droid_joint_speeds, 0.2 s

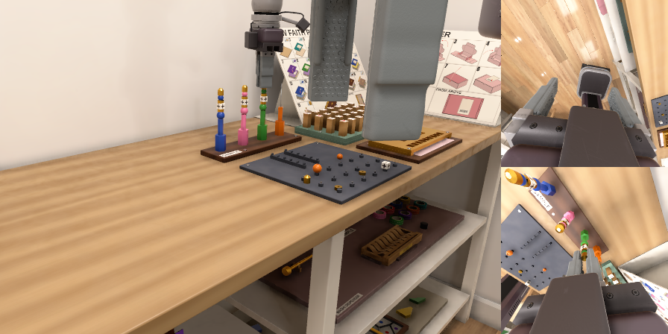R joints 51 58 19 60 0 43 -62, 381 -583 144, 0 0 -100, 19 -98 0, 12. L joints 1 16 46 76 0 42 -1, 470 197 254, 0 0 -100, 0 -100 0, 94. Torso joints 843. Base. Camera 576 457 303, -15 -93 -33, -99 15 3

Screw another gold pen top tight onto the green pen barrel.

[0.01, 0.02, -0.01, -0.02, 0.03, 0.04, 1.82, 1.00, 0.00, 0.00, 0.00, 0.00, 0.00, 0.00, 0.00, 0.00, 0.000, 0.000, 0.000, 0.00]
